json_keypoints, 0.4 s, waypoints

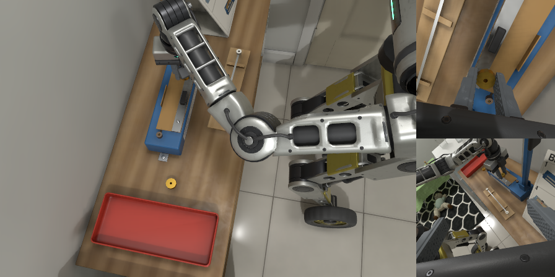R 303 -308 406, 33 79 -52, 83 -50 -23, 110. L 511 18 102, 0 0 -100, 100 10 0, 24. Base. Camera 351 489 847, 10 -38 -92, -99 -11 -6
{"right": {"points": [263.6, -403.0, 468.2, 248.9, -275.8, 421.0, 357.3, -340.9, 390.7]}, "left": {"points": [511.1, 17.3, 222.0, 533.1, 19.8, 102.1, 489.7, 15.5, 101.9]}, "base": [0.0, 0.0, 0.000]}

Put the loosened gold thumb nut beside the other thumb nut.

{"right": {"points": [263.3, -402.4, 467.4, 248.5, -275.2, 420.3, 356.8, -340.3, 389.9]}, "left": {"points": [541.4, 121.3, 223.0, 560.7, 112.9, 103.1, 523.3, 130.4, 102.9]}, "base": [-0.5, 0.0, 0.000]}
